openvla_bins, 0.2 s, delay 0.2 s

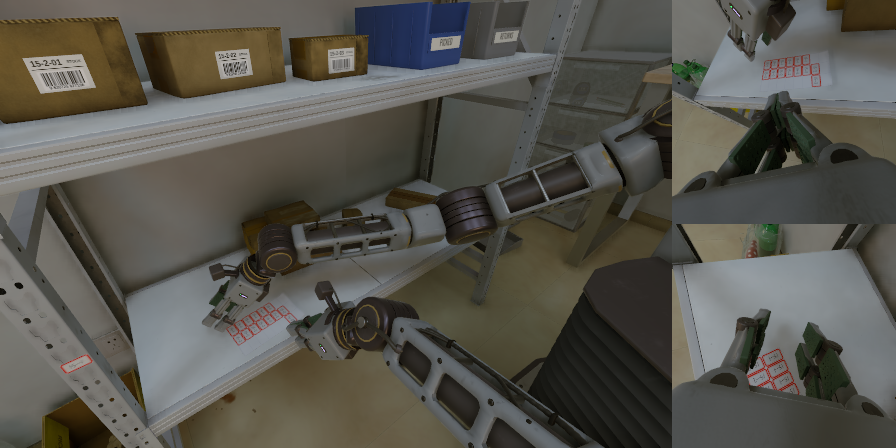R -263 199 705, -64 66 39, -6 -55 83, 46. L -70 216 610, -61 31 73, 57 -47 68, 0. Camera 607, -3 -84 -55

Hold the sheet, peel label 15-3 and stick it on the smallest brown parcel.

128 136 132 128 121 123 104 128 128 128 128 128 128 0
